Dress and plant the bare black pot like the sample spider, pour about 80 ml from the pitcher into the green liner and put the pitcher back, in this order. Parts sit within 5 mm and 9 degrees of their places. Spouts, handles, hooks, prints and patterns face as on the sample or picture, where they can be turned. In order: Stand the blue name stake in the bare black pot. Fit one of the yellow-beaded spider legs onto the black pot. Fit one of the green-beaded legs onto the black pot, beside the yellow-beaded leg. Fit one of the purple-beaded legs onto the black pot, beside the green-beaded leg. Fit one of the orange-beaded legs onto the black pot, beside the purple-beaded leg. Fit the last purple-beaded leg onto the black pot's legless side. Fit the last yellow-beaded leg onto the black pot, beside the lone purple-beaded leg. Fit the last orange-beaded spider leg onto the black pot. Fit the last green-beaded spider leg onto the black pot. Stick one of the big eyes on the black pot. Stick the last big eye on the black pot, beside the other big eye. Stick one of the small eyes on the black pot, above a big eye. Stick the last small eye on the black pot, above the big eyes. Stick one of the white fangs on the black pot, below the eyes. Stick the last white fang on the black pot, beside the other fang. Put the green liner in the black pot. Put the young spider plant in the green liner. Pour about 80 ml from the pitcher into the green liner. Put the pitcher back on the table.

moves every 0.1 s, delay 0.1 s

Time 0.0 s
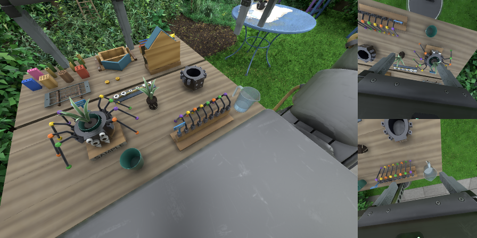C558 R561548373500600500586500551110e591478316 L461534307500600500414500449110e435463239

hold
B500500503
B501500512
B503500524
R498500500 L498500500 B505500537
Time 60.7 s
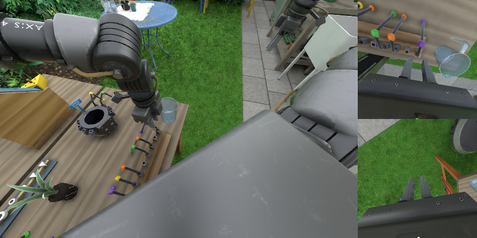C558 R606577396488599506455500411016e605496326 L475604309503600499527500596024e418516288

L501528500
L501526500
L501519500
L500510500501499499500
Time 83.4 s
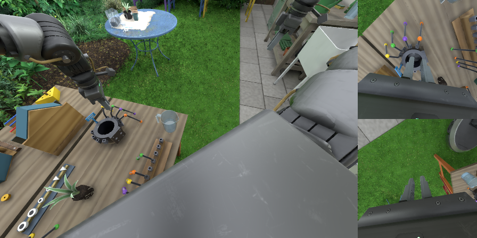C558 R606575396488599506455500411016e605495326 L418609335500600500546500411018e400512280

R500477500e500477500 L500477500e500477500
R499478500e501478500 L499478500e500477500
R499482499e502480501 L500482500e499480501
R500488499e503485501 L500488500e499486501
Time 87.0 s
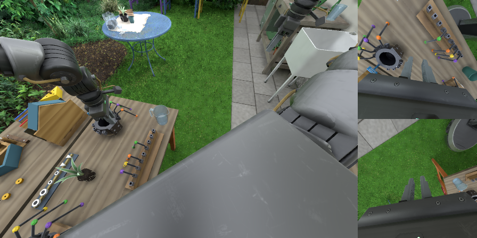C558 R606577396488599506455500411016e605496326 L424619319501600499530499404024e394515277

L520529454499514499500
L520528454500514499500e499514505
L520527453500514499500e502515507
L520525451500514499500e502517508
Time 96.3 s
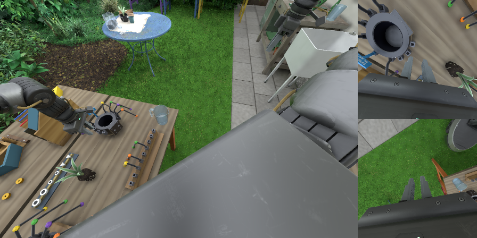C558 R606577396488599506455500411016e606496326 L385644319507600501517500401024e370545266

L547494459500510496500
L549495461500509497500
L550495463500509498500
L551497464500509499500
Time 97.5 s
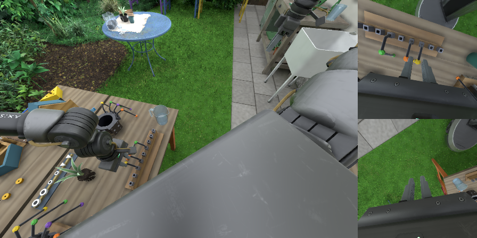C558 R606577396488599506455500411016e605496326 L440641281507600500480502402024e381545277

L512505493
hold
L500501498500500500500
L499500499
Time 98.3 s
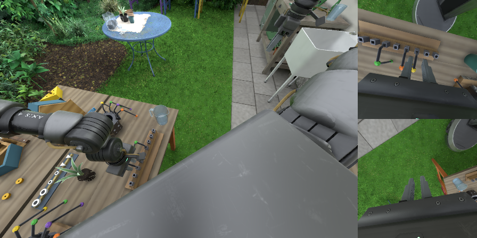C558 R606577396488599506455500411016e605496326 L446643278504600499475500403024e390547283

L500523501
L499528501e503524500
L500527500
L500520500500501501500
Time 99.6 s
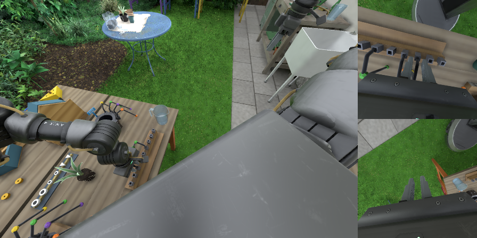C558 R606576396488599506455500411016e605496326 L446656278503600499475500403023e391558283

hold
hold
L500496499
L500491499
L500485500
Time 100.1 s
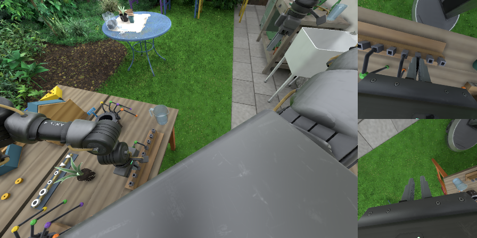C558 R606576396488599506455500411016e605496326 L447655278503600499475500403007e391558283

L500481500
L495482501500498500500
L487487503499495500500
L475492507498491499500
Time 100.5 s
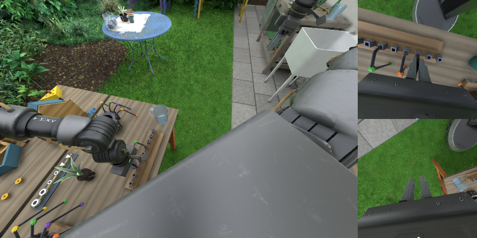C558 R606576396488599506455500411016e605496326 L446649278503600499475500403007e390552283

L463494512498487499500
L454496517498484499500
L449497521498482500500
L447498525499482501500e470490471
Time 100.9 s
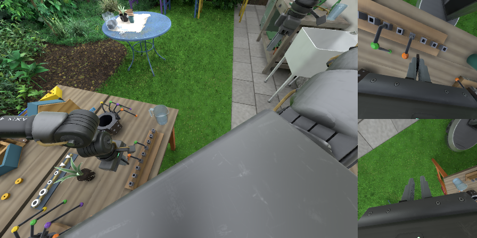C558 R606576396488599506455500411016e605496326 L436646282505600497488498401007e378548274

L447498528499483501500e478490476
L449498531499484501500
L450499534500484501500
L452499536500483502500
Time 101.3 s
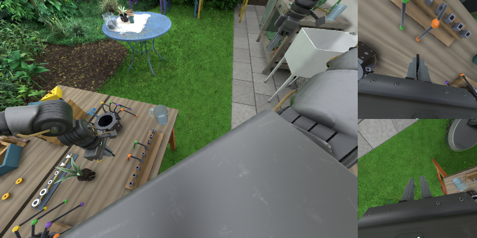C558 R606577396488599506455500411016e605496326 L413646293505600496514495401007e368545264

L454500537500483502500
L455499539500483502500
L456499541501483502500
L458500543501481502500
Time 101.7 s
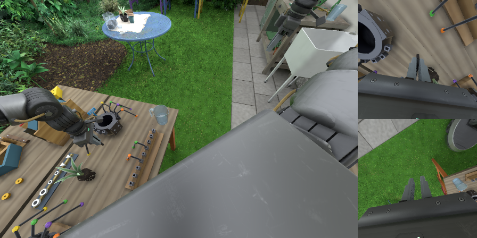C558 R606576396488599506455500411016e606496326 L395646308504600497536495407007e368546263

L461501542501481503500
L465501539502481503500
L472501533502483503500
L479501525502486502500
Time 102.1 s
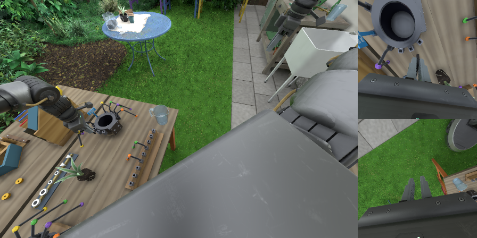C558 R606576396488599506455500411016e606496326 L381646322503600498556497417007e374548270

L486502518501491502500
L491502511501495501500
hold
hold
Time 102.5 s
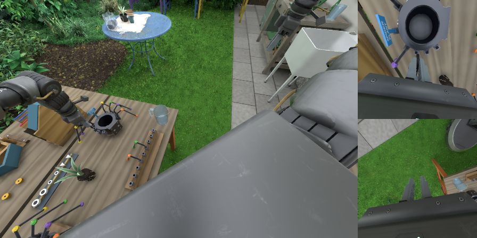C558 R606576396488599506455500411016e605496326 L373647331500600500570500428007e379552275

hold
hold
hold
L500504500
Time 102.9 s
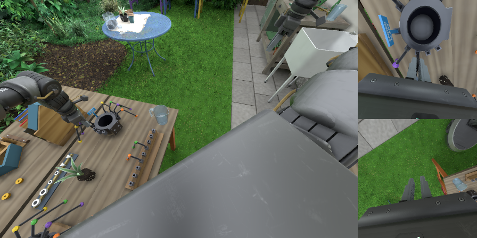C558 R606576396488599506455500411016e605496326 L372647332500600501570500429007e379552275

L500508501499500501500
L500512500
L501513500
L500516499
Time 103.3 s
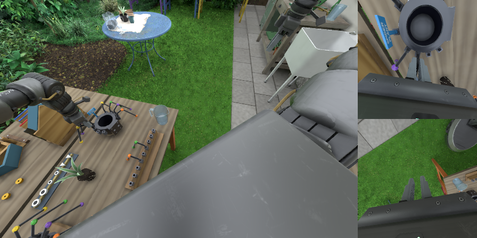C558 R606576396488599506455500411016e605496326 L372650332500600500570500429007e381554277

L500517500
L500516500
L500515500
hold
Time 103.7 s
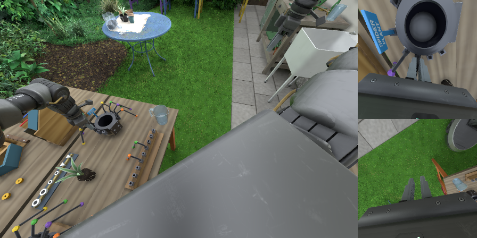C558 R606576396488599506455500411016e605496326 L372655332499600500570500429007e382558278

L500505500
hold
hold
L500503500500500500511
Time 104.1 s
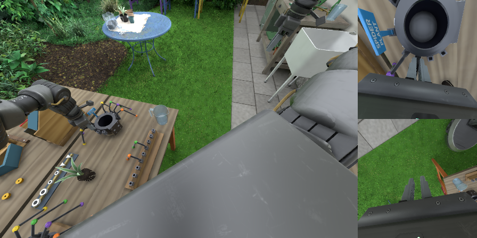C558 R606576396488599506455500411016e605496326 L372656332499600500570500429007e383559278

hold
hold
hold
hold
hold
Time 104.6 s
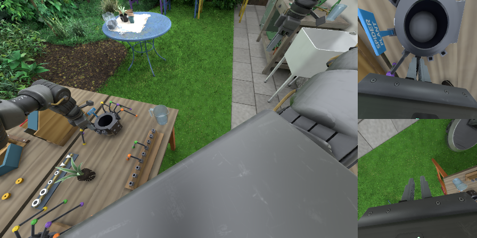C558 R606576396488599506455500411016e605496326 L372656332499600500570500429007e383559278

hold
hold
L501496499
L500491500
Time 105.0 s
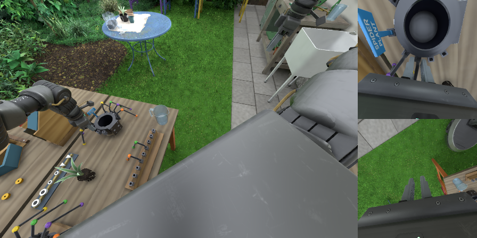C558 R606576396488599506455500411016e606496326 L372657332499600500570500429018e383560278

L500485500
L500481500
L505479496500502500500
L512480490499505500500
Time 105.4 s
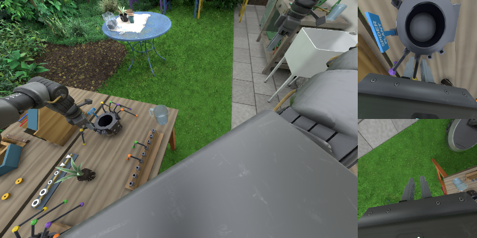C558 R606576396488599506455500411016e606496326 L373652332499600500570500429018e382556277

L521482483498510501500
L527486479497514501500
L534490476497517501506
L539492474497519501500
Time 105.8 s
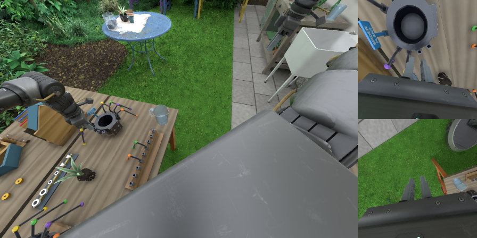C558 R606576396488599506455500411016e605496326 L378646328498600498563500423018e377549273

L545494472497520501500
L548495471498519500500e501488500
L549497471498518499500
L550498471498518498500
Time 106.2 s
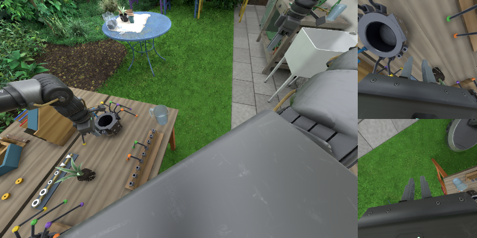C558 R606576396488599506455500411016e606496326 L394643318496600496542498409024e376544272

L551499471498517498500
L551499471499517498500
L550500472500517497500
L550500472500517497500
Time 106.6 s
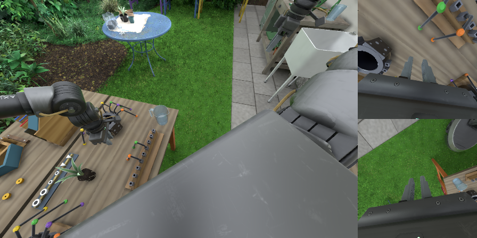C558 R606577396488599506455500411016e606496326 L416642305496600495516496401024e379543274

L549500472501517496500
L549499472501518496500
L545500473501517496500e521502515
L538501478502515497500
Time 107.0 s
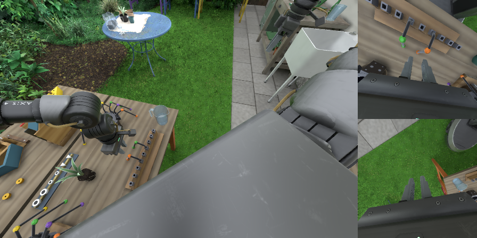C558 R606577396488599506455500411016e606496326 L435642294500600497492497400024e385544279

L529502483502511497500
L520503488501507498500
L511503493500504498500
L504502497500502499500
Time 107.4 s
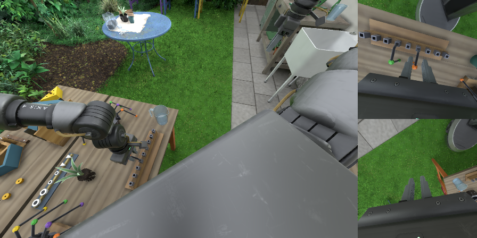C558 R606577396488599506455500411016e605496326 L447643287503600499476500403024e391545284

hold
L500500500
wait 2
L500506500
L500513500
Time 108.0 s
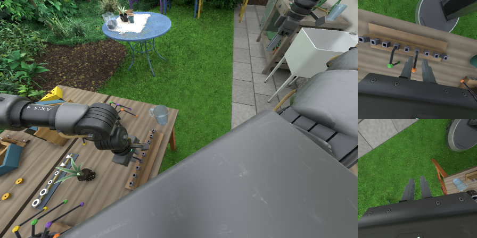C558 R606577396488599506455500411016e605496326 L449643286504600499475500403024e392546284

L500523501
L500529501
L500527500
L501519500
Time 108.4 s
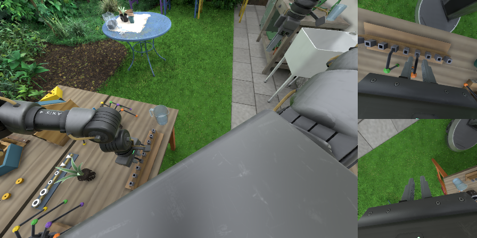C558 R606577396488599506455500411016e606496326 L449651287504600499475500403024e393553285

L500510500
hold
hold
hold
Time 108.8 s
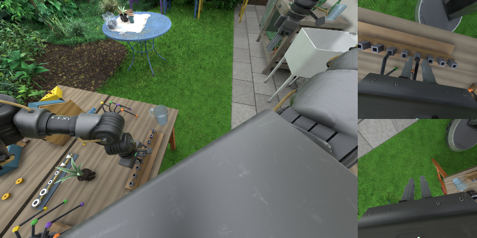C558 R606577396488599506455500411016e606496326 L449656287504600499475500403024e393558284

L500499500500500500476
hold
hold
hold
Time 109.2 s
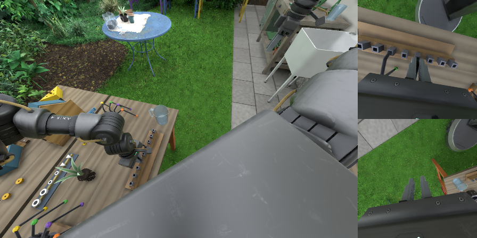C558 R606577396488599506455500411016e606496326 L449656287504600499475500403008e393558284

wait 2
L500497500
L500491500
L500485500
L500481500500499500500
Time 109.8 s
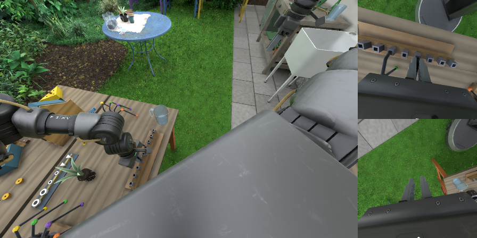C558 R606577396488599506455500411016e606496326 L449655287504600499475500403007e393557284

L497484501500497500500
L493489504500495501500
L487495507500491501500
L482496511500486501500
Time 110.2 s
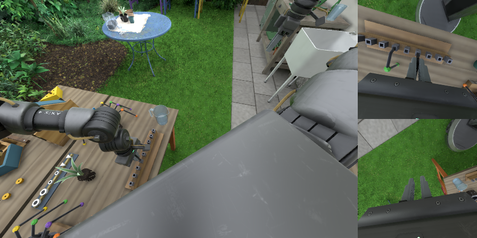C558 R606577396488599506455500411016e605496326 L448649287503600499478500402007e392552284

L477497514501482500500
L473497517501480500500
L469497519501478500500e480494485
L466497521501478501500e482493486
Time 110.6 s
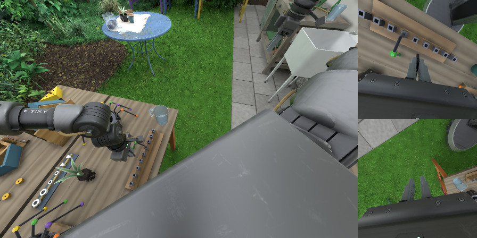C558 R606577396488599506455500411016e606496326 L441648292503600500496500400007e385550280

L464497522500479501500e482492486
L462496524500479501500
L459496525500478500500
L459497524501479500500
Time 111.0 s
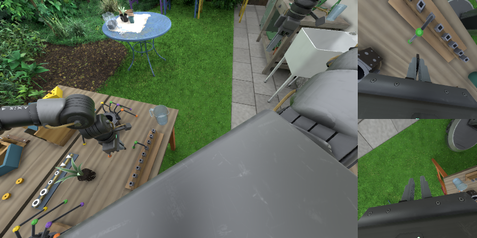C558 R606577396488599506455500411016e606496326 L426646301502600501529501404007e378547274

L458497525501479500500
L458497524500479501500
L458498524500478501500
L460498523500479500500
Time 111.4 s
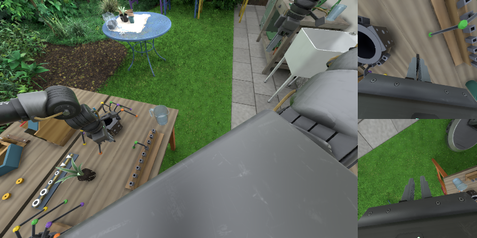C558 R606577396488599506455500411016e606496326 L412645310502600502552501415007e373547270

L462499522500479500500
L462500520500479500500
L465502518500478501500
L468502516500479501500
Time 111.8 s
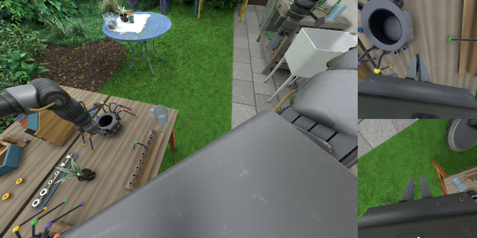C558 R606577396488599506455500411016e606496326 L396645319501600502574500433007e372548268

L473502514499480501500
L478503512499482500500
L484503509500486500500
L489503505500490500500
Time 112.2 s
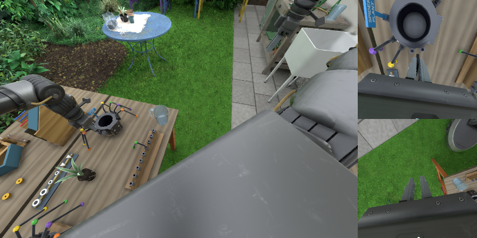C558 R606577396488599506455500411016e606496326 L383646325500600500591500459007e374551270

L493502503500494501500
hold
L499500500
hold
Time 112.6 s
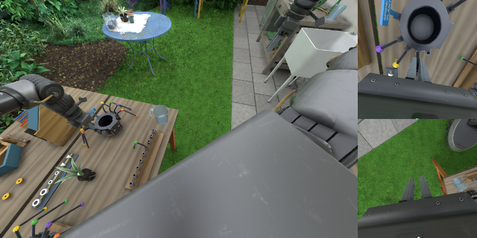C558 R606577396488599506455500411016e606496326 L380647327500600500595500469007e375552271

hold
hold
L500504500500500499500
L500508501
L501512501499500499500
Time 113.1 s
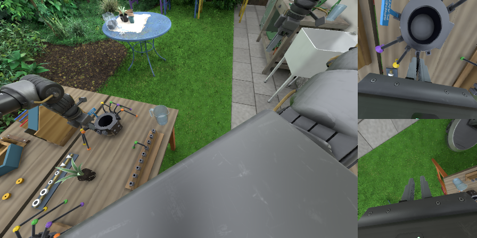C558 R606577396488599506455500411016e606496326 L380648327500600500595500468007e375552271

L500514501
L500516500
L500517500
L500516499
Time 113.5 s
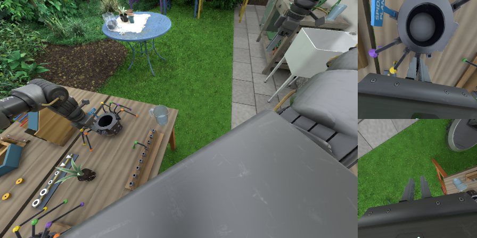C558 R606577396488599506455500411016e606496326 L380652327501600499595499468007e377556273

L500514500
L500509500
hold
hold
